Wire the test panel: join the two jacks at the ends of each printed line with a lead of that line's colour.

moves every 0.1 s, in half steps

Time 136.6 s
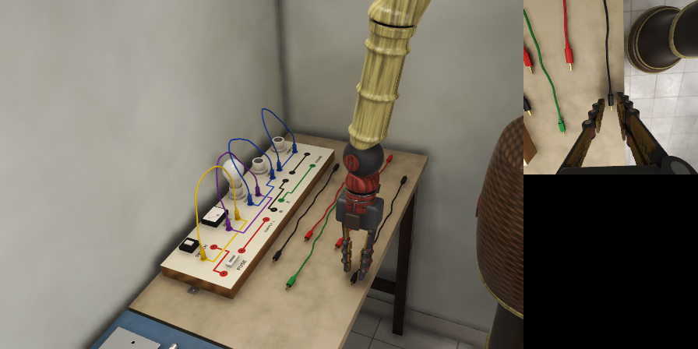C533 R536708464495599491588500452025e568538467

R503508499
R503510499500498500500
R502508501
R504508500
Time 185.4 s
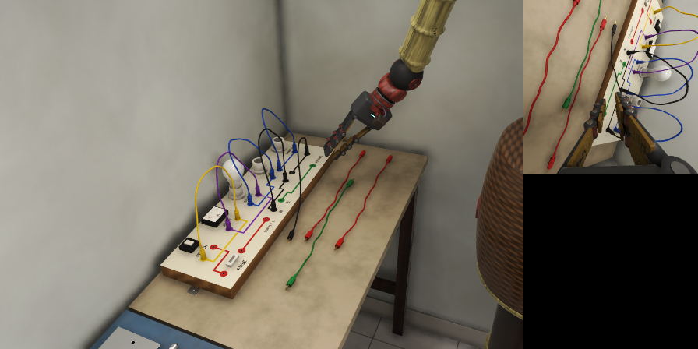C533 R533684550436577501423437491020e606538510

R477494445540418479500
R474496445539418481500
R472498444537416484500
R471500443534414485500
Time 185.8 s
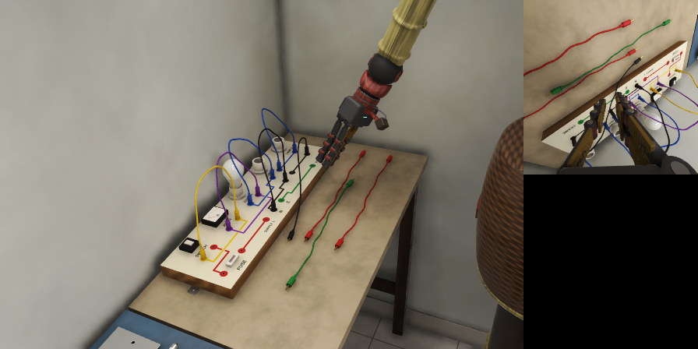C533 R528684539450586490439457434020e599534507

R467500441533412487500
R463500441532412489500
R464504439528412491500
R461506440528410491500
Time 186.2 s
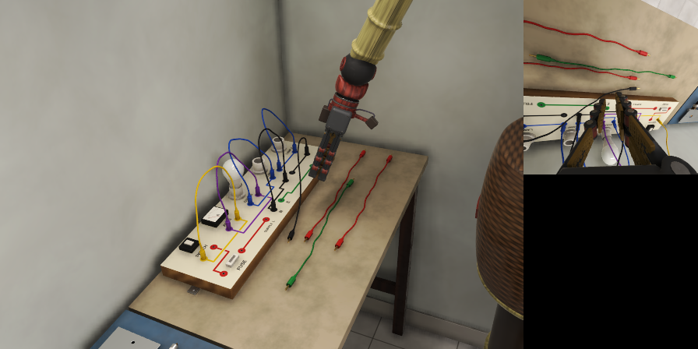C533 R520685528465592484489479403020e589533503

R461510440526410492500
R461512440526408492500
R463516441523408493500
R460522442523408493500
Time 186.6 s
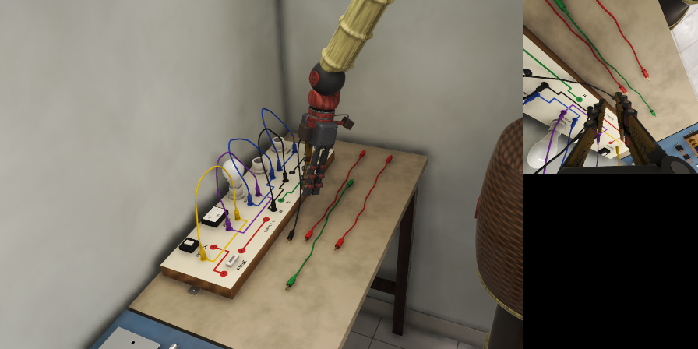C533 R512688515482597484550495414020e578535496

R461532445520408493500
R461546447518410492500
R467562462515428495500
R475574479509448496500
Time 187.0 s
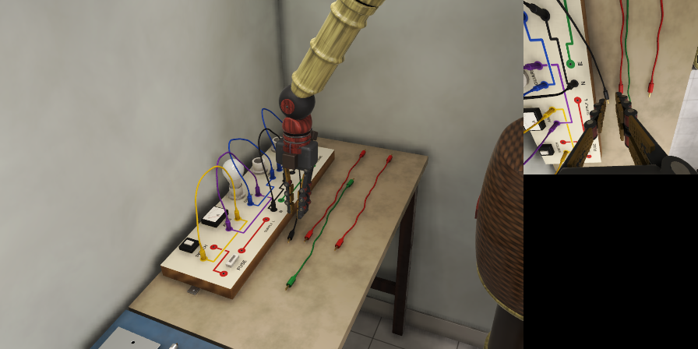C533 R504698505496599490591499458020e566544489

R487564495504472500500
R494542503501488503500
R500518504
R504504500499500502500
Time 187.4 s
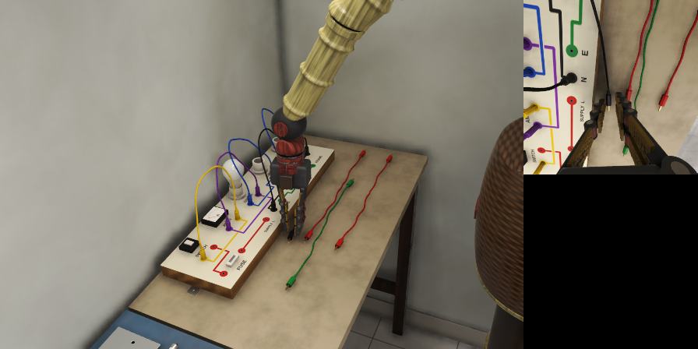C533 R502708505498600491596499471020e561553490

hold
hold
hold
hold
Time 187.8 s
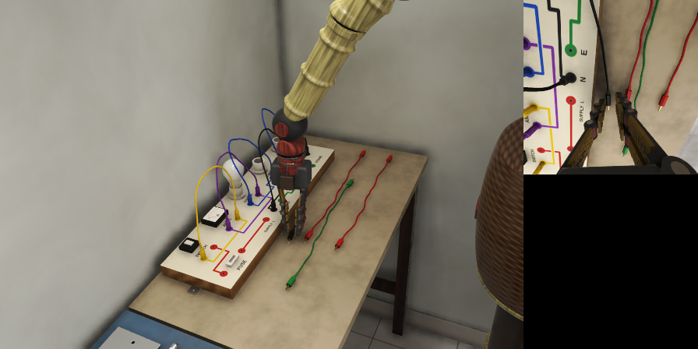C533 R502708504497600491596500470020e561553490

R502496504
R504496505
R504496505
hold
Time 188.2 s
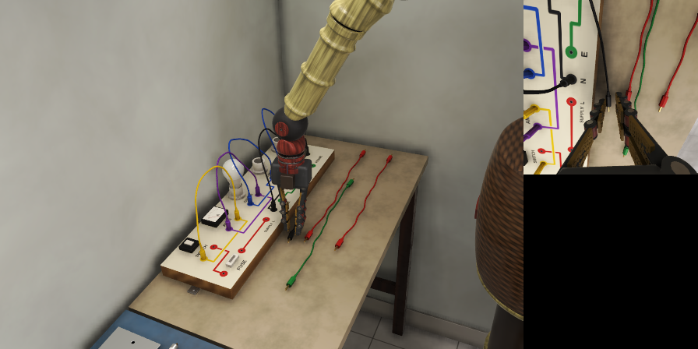C533 R502708505497600490596500470020e561553490

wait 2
R502498501
R499502502500502500500
R497506501500504500500
R497508501
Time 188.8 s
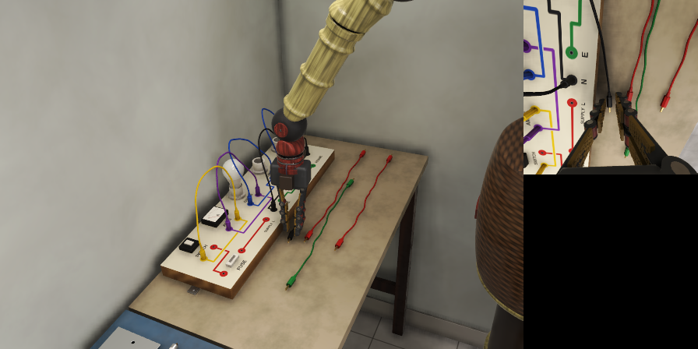C533 R501709505497600491595500469020e561554490

R500508500500502500500
R500508500
R502508501500502500500
R502508501
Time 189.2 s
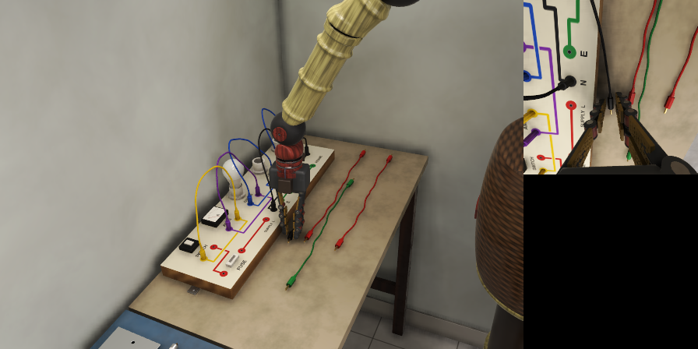C533 R501712505497600491595499468020e560556490

R502508501
R502508501
R502508501
R503496499
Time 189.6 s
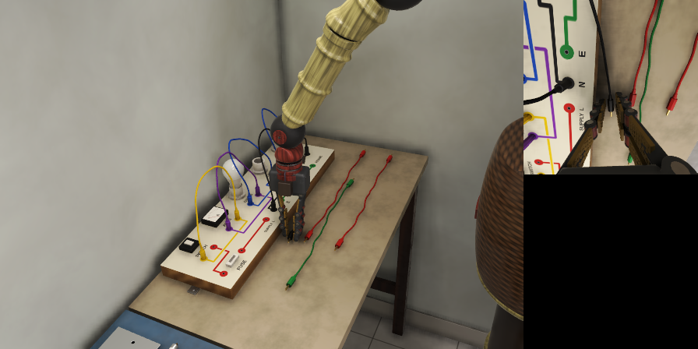C533 R501713505498600491595499468020e559558491

hold
hold
hold
hold
hold
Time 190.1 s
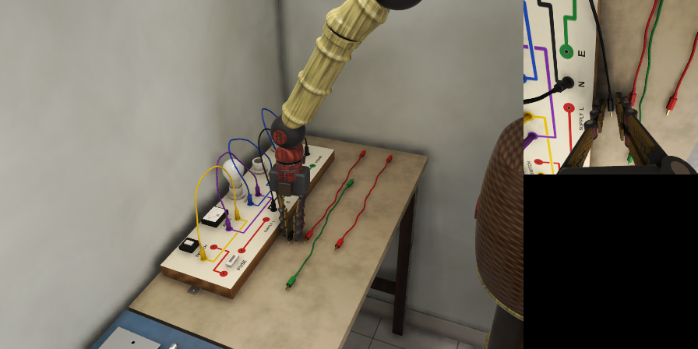C533 R501713505497600491595499468020e559558490

R502496501500500500480
hold
hold
hold
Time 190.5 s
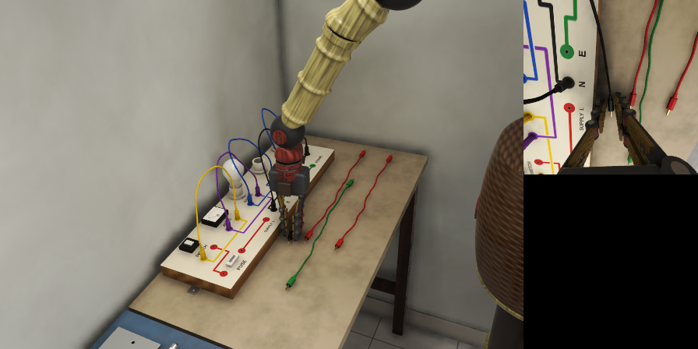C533 R501713505498600491595499468014e559558490

hold
hold
hold
hold
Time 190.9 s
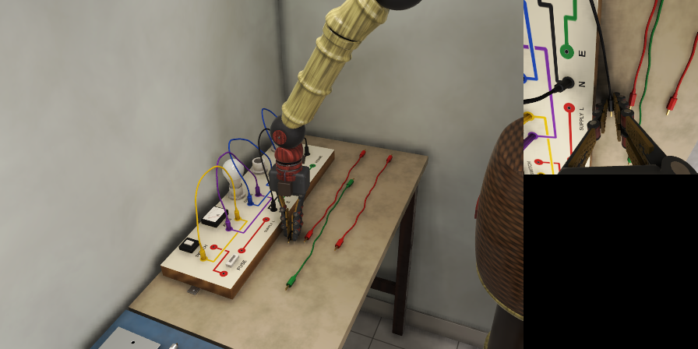C533 R501713505498600491595499468012e559558490

hold
hold
R503474502
R506448506503498499500
R518422524519488495500
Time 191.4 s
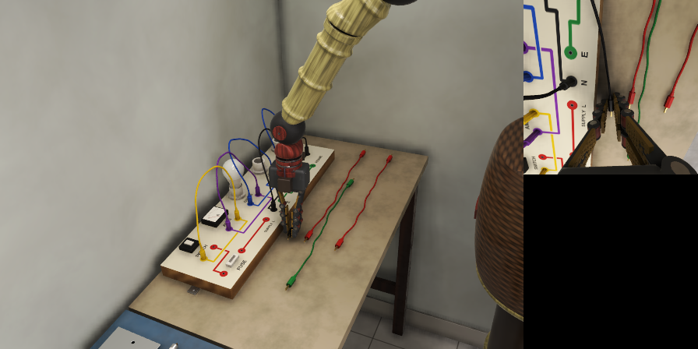C533 R501709506497600491595500468012e561554490

R537418540534476490500
R547426555548470489500
R551444560555468488500
R550460561558466492500
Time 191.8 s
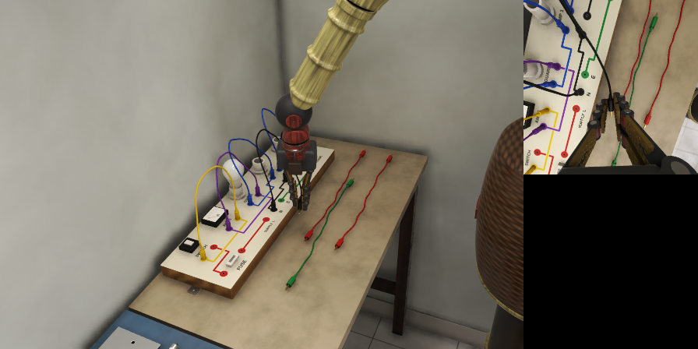C533 R509695516502598520599501486012e566542483

R545468561559464495500
R540478558558464499500
R535484555556464503500
R528490551556464507500
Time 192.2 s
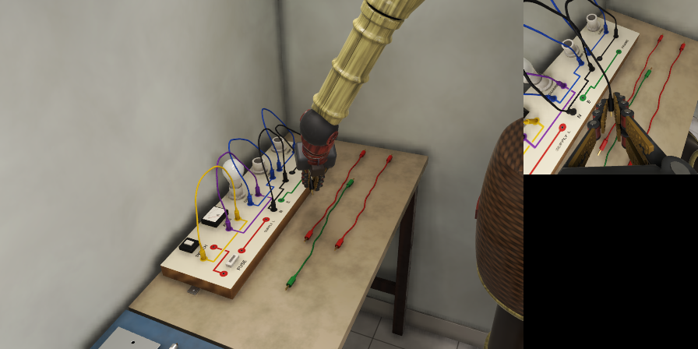C533 R517690528494583555599500512012e576544476

R522494550554464511500
R517502547552464514500e527566493
R512506544550462518500e498566511
R505512547551462520500
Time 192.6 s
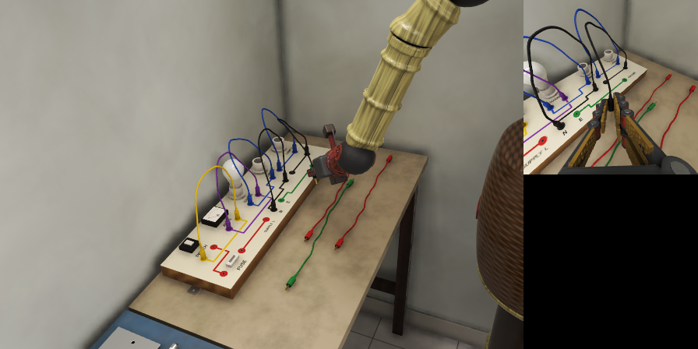C533 R520690537470558576593500536012e583555474

R499514553549462524500e473592547
R487514562547462527500
R472518572541464529500
R462516577533474524500
